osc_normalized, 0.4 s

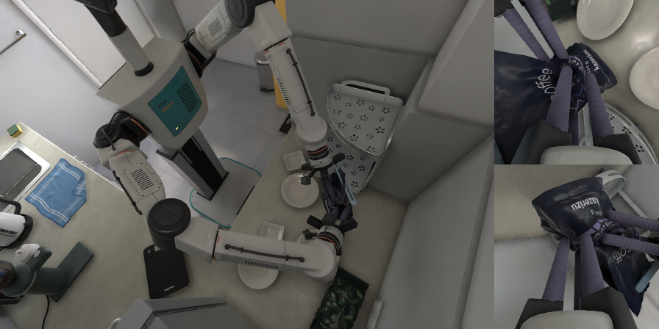R 794 -44 173, 3 83 -56, -100 3 0, 22. L 747 -7 182, 53 -36 -77, -84 -13 -52, 26. Camera 784 -329 974, -40 32 -86, 84 51 -21

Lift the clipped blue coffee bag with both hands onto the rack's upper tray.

[-0.199, -0.123, 0.515, -0.006, 0.007, -0.087, 0.67, -0.182, -0.109, 0.497, -0.003, -0.005, -0.091, 0.68]
